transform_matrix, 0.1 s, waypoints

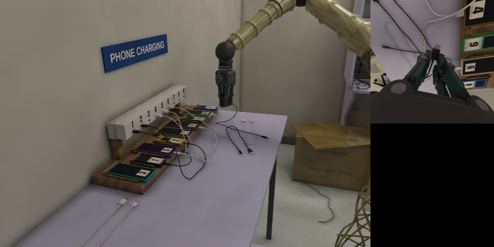R 623 -493 945, -1 1 -100, 59 -81 -1, 15. Base. Camera 901 799 1356, -6 -93 -36, -100 8 -5
matrix: 0.809 0.588 -0.010 0.623 0.588 -0.809 0.007 -0.493 -0.004 -0.012 -1.000 0.945; gripper: 0.015
base: 0.000 0.000 0.000

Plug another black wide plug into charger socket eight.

matrix: 0.907 0.421 -0.001 0.644 0.421 -0.907 0.010 -0.502 0.004 -0.009 -1.000 0.951; gripper: 0.000
base: 0.001 0.000 0.000
